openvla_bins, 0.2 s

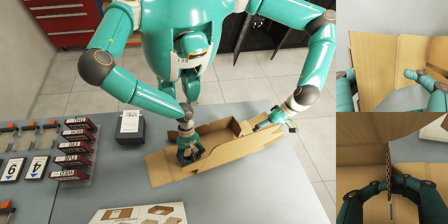R 98 203 680, 19 86 48, -95 29 -14, 0, tips 0 -11 130, 12 5 130, -12 4 131. L 423 84 743, -23 60 76, -92 12 -37, 45, tips 0 31 130, 12 -30 131, -12 -31 131. Base. Camera 717, -3 -53 -85

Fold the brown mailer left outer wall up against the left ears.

128 128 128 128 128 128 0 128 128 128 128 128 128 128 128 128 110 125 112 122 128 129 91 128 128 128 128 128 128 128 128 128 128 128 128
